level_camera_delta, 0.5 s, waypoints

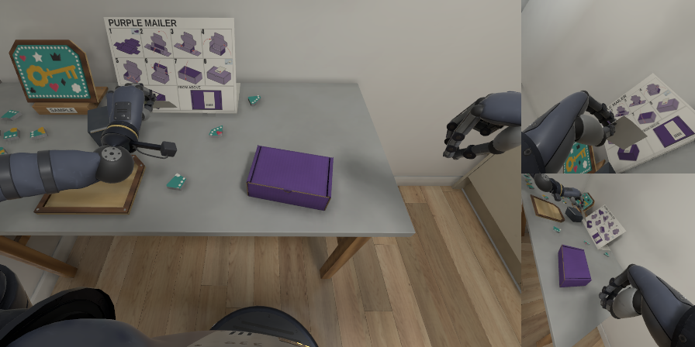R 328 308 270, -11 98 13, -63 -17 76, 0, tips 15 42 124, 24 50 125, 6 50 125, -10 42 61, -22 40 55. L -278 386 503, -5 56 82, 2 83 -56, 0, tips 14 -41 123, 24 -51 125, 6 -51 125, -10 -43 56, -22 -42 51. Base. Camera 602, 0 81 58, 100 0 0

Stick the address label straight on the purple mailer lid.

R500500500t500503500i500499500m501498499r500500500l500500500 L621499474497526500500t502482493i497510496m499511493r500500500l500500500 B500500500
